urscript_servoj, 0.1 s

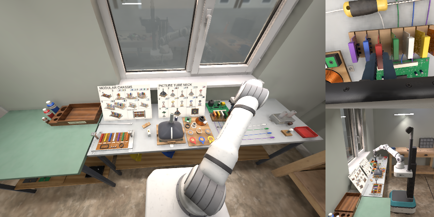R joints 41 61 57 -1 64 142, 591 -468 110, -3 0 -100, 5 100 0, 11. Torso joints 479. Base. Camera 5 145 771, 69 -4 -72, -5 -100 0
servoj([0.7174, 1.0567, 0.9985, -0.0194, 1.1097, 2.4867])
rq_move(230)
set_torso([0.479])
set_base([0.000, 0.000, 0.0000])

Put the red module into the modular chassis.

servoj([0.7053, 0.9295, 1.1036, -0.0194, 1.0875, 2.4469])
rq_move(254)
set_base([0.000, 0.000, 0.0003])
